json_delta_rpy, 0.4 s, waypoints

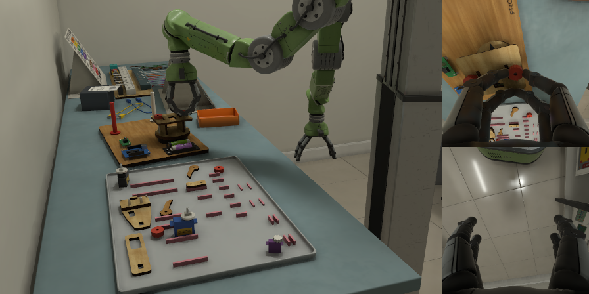R 70 -458 601, 0 0 -100, 99 13 0, 126, tips 18 -74 147, 18 74 147, -18 74 147, -18 -74 147. L 528 -26 924, -3 10 -99, -98 -21 1, 18, tips 19 17 146, 18 -17 146, -18 -6 142, -18 5 142. Base. Camera 314 1284 1314, 8 -93 -36, -100 -7 -3

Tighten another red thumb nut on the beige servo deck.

{"right": {"position": {"x": 0.1, "y": 0.1, "z": 0.1}, "rotation": {"roll": -0.1, "pitch": 0.2, "yaw": 0.2}, "thumb": {"thumb_x": 0.0, "thumb_y": 0.1, "thumb_z": 0.0}, "index": {"index_x": 0.0, "index_y": -0.1, "index_z": 0.0}, "middle": {"middle_x": 0.0, "middle_y": -0.1, "middle_z": 0.0}, "ring": {"ring_x": 0.0, "ring_y": 0.1, "ring_z": 0.0}}, "left": {"position": {"x": 11.9, "y": -1.9, "z": 0.0}, "rotation": {"roll": -0.1, "pitch": 0.1, "yaw": -40.4}, "grip": 0.03, "thumb": {"thumb_x": 0.0, "thumb_y": -14.0, "thumb_z": -5.9}, "index": {"index_x": 0.0, "index_y": 18.0, "index_z": -8.0}, "middle": {"middle_x": 0.0, "middle_y": 8.0, "middle_z": -3.6}, "ring": {"ring_x": 0.0, "ring_y": -8.0, "ring_z": -4.0}}, "base": {"forward": 0.3, "left": 0.1, "turn_left": 0.0}}
